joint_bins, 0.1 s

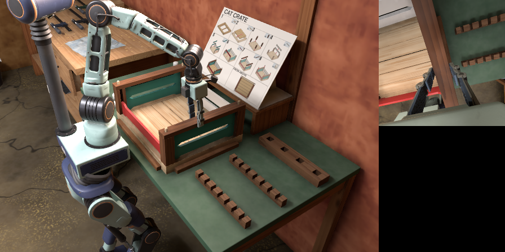R joints 138 -13 97 116 19 60 -49, 362 -206 211, 7 0 -100, -1 -100 0, 47. Torso joints 364. Base. Camera -309 -1140 1001, 46 67 -58, 83 -56 0

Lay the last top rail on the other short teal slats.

128 128 128 128 128 128 128 108 128 128 128 128
